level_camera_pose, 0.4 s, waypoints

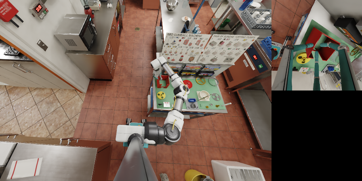R 297 993 600, 37 93 -1, 93 -37 -2, 30, tips 0 -21 199, 18 10 200, -18 10 200. Base. Camera 2025, 0 92 40, 100 0 0
R574748400537593499593463498030t500500500i500500500m500500500 B500500500

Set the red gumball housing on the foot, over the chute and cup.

R575764399537593499593463499030t500500501
